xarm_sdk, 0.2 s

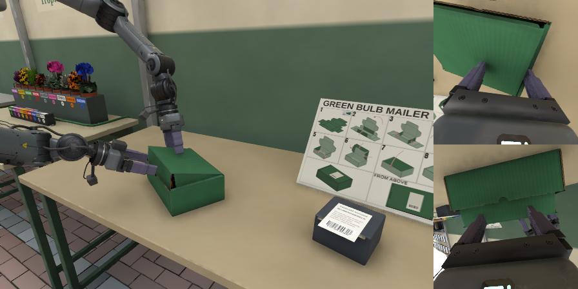R 386 -47 119, 88 17 -44, -19 98 0, 90. L 485 56 110, 5 -29 -96, -18 94 -29, 84. Base. Camera 374 -795 458, 28 89 -37, 95 -31 -3
right.set_servo_cartesian([385.8, -47.3, 118.9, 179.6, 63.6, -169.6])
right.set_gripper_position(812)
left.set_servo_cartesian([485.0, 55.5, 109.5, -163.1, 0.0, -169.0])
left.set_gripper_position(757)
base.move(0.0, 0.0, 0.0)

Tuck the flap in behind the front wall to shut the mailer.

right.set_servo_cartesian([363.2, -51.7, 133.8, 179.8, 63.6, -169.0])
left.set_servo_cartesian([482.4, 54.4, 100.8, -170.3, -0.1, -169.0])
left.set_gripper_position(761)
